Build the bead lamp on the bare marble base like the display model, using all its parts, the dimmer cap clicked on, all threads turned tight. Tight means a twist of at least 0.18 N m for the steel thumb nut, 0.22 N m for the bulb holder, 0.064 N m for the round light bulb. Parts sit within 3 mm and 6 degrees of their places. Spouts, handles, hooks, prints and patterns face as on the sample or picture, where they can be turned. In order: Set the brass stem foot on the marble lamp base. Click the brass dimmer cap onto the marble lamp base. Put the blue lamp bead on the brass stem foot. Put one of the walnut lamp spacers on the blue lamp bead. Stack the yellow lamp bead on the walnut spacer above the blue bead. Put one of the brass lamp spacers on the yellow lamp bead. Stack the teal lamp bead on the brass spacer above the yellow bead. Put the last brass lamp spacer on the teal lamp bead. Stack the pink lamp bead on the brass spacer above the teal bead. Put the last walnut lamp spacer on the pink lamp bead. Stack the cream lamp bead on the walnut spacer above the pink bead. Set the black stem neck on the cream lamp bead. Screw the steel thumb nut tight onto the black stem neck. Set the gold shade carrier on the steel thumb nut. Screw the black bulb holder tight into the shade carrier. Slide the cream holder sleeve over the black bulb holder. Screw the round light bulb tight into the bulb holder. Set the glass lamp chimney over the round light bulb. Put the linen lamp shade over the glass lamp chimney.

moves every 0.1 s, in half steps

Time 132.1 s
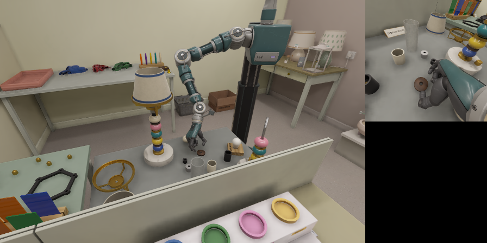C531 R522657439532589468430500429034t515513610i515581611m506544575r490540566l479539559e501559528

hold
hold
R512510492
R520524486
R518536487
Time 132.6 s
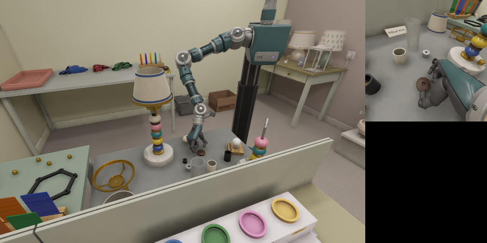C531 R524660437533589468430500429034t515513610i515581611m506544575r490541566l479539559e502562526

R509534496t501503497i501497497
R503524501t501505496i501495496
R501510502i501495497
R501504502t500505498i500496499
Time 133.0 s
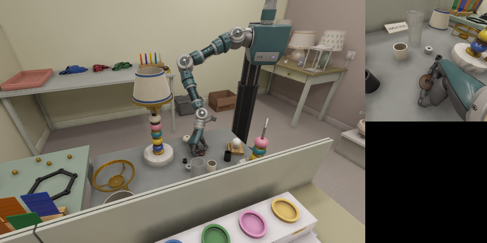C531 R524665436533589468430500429028t517517607i516577607m506544575r490541566l479539559e504566525

Rt500505500i501495500
Rt499503500i500497500m500500499
Rt500509498i501491497m500500497r500500497l500500498
Rt501515496i502486495
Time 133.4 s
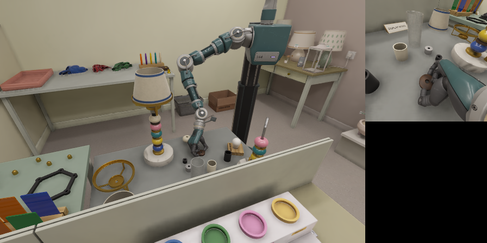C531 R524665436532589468430500429025t516519606i516575607m506544574r490541566l479539559e504566525

Rt501516496i502485494m500500497r500500497l501500497
Rt501516496i502484495m500500497r500500497
Rm500500497r500500497l501501498
R503496501m500500497r500500497l501501498
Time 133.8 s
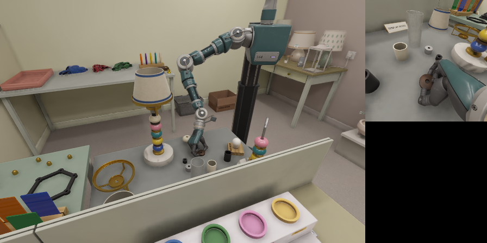C531 R524665436533589468430500429024t517520606i516575607m506544570r490540562l479539556e504566525

R505480497m500500497r500500497l500500498e494482496
R512458492m500500497l500500498
R525430483m500500497r500501497l500500498
R542412477
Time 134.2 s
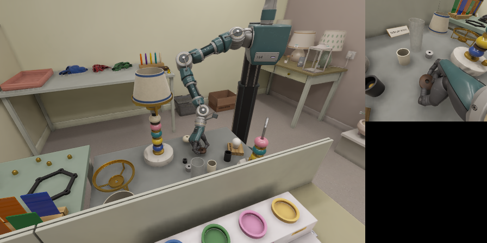C531 R527658434532589468430500429024t517520607i516574608m506544566r490540559l479540553e502561524

R555396466m500500497r500501498l500501498
R565390459e495462480
R567388456e498466474
R572388456m500501499r499501499l500501499e502470468
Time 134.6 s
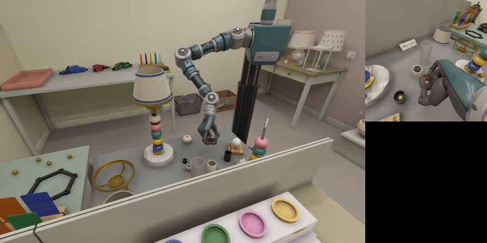C531 R539636426532589467430499429024t517520607i516574608m506544563r490541557l478541551e501554521

R573390458
R572390456
R572390456
R571388458
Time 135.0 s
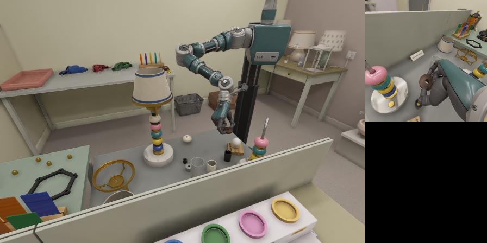C531 R553613417532589467430500429025t517520607i516574608m506545563r490542556l478542551e503549512

R570386461e520470446
R568386462e526466440
R575396459e537468431
R580410454
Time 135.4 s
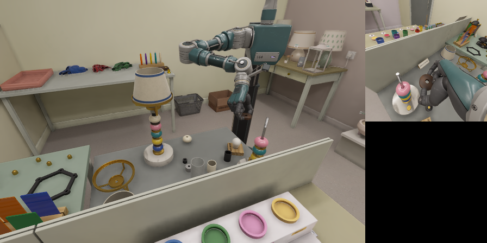C531 R568590409532589467430500429025t517520607i516574608m506545563r490542556l478542551e509543499

R579438452
R568466458
R547502473
R526520485
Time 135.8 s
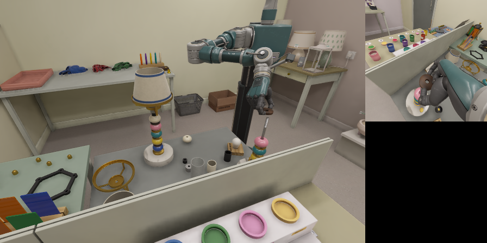C531 R581582400533589468430500429025t517520607i516574608m506545563r490542556l478542551e519542486

R510522497
R504508500497500499500
R504500503
hold
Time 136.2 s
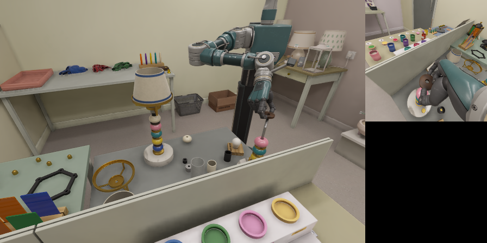C531 R582585399533588467430499429025t517520607i516574608m506545563r490542556l478542551e520544486

hold
R503504501502500499500
R503508501501500497500
R503508501
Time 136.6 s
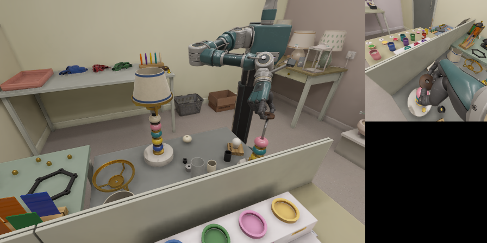C531 R583586399534588467430501429025t517520607i516574608m506545563r490542556l478542551e520544486

R503508501
R503508501
R504508503
R501504502e498496501
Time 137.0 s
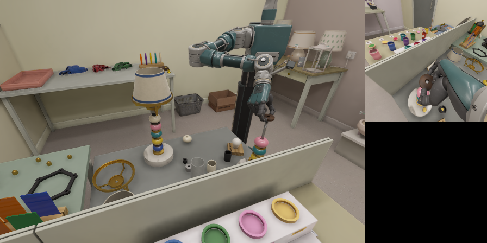C531 R583588399534588467430501429025t517520607i516574608m506545563r490542556l478542551e520545486

hold
R501498502
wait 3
R504500503
hold
hold
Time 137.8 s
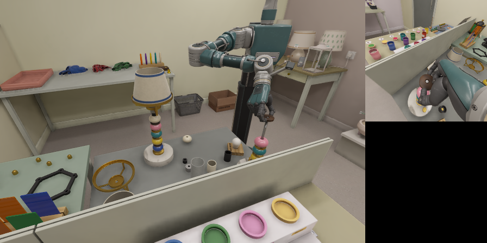C531 R583588399534588467430501429025t517520607i516574608m506545563r490542556l478542551e520544486

hold
R504516503
R504536503
R501560502
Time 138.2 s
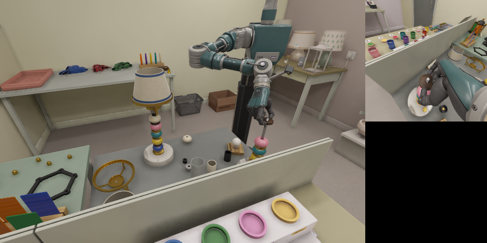C531 R583592399534588467430501429025t517520607i516575608m506545563r490542556l478542551e520546486

R501572502500502500500
R504576503e509530500
R504568503500500500500
R501552502
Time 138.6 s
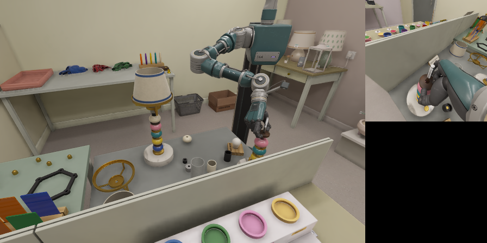C531 R583607399534588467429501429025t517520607i516575608m506545563r490542556l478542551e522552486

R501536502
R502516504
hold
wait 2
Rt502515497i502486497r500501500
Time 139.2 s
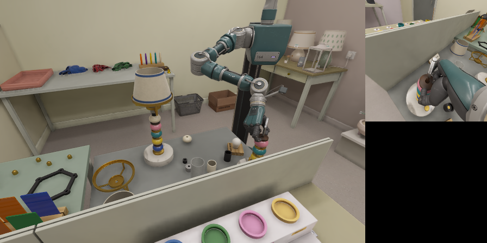C531 R583612399534588467429501429025t517520607i516575608m506545563r490542556l478542551e522555486

Rt503507506i500494508m500500502
Rt501496515i498514516m500499505r500500502l500499501
Rt496479517i497532513m500498508r500499503l501499504
Rt494473510i499528506m500499509r500499505l501498506
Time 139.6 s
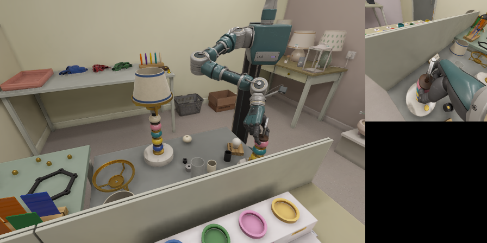C531 R583611399534588467429501429029t518519618i515582621m506544566r490542557l478541551e522555486

Rt499473502i502516500r500498508l501498507
Rt501485498i502503500m500501504
hold
Rl500500501
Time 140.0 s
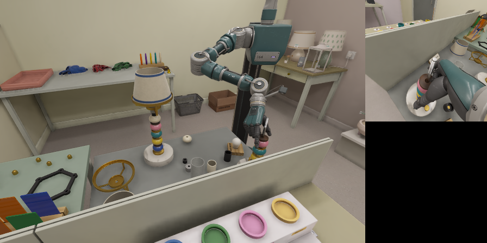C531 R583612399534588467429501429071t515489623i515606624m506544574r490540565l479539559e522555486

hold
R495494509
R486486520500498500500
R463476538500492500500t500505501i500495501
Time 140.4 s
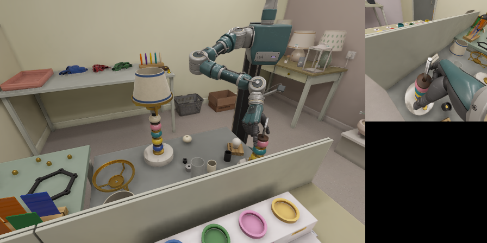C531 R581610401534588468430501429071t515488623i515605624m506544574r490540566l478539559e521554488

R440472554499484498500t500510501i500489501
R417474567497476499500t500511501i500488501e419462598
R403482579499466498500t500511500i500494500e417454621
R396490582499460498500t500505500i500494500e426452634
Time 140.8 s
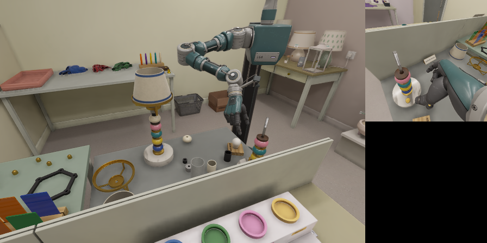C531 R565606414540588473442501418053t516500624i515593625m506544574r490540566l478539559e505547507

R393500581499458498500i500498500e442454636
R401508571499462498500t500507501i500490501m500500499
R417512554499468498500t499502500i499499500m500499500
R432516542499474498500
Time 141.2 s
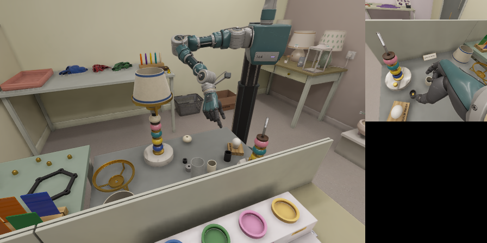C531 R543607430547587485468501405044t515506625i515587626m506543574r490540566l478539559e496539530

R436518538499476498500i500503500
R437524535499480498500
R438530533499482498500
R439534530499482498500m500501500
